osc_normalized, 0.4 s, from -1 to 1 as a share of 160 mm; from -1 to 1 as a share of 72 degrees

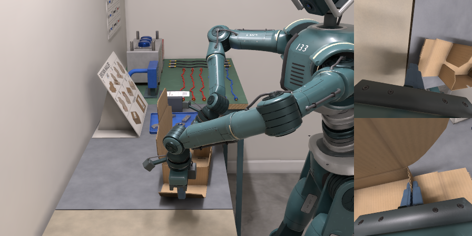R 481 -116 42, 60 -6 -80, -10 -99 0, 2. L 477 244 51, -4 -33 -94, -9 -94 33, 0. Base. Camera 448 1487 727, 3 -94 -34, -100 -3 -2

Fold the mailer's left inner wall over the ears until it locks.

[0.000, 0.000, 0.000, 0.000, 0.000, 0.000, 1.00, -0.027, -0.255, 0.168, -0.041, -0.003, 0.002, 0.99, 0.000, 0.000, 0.000]
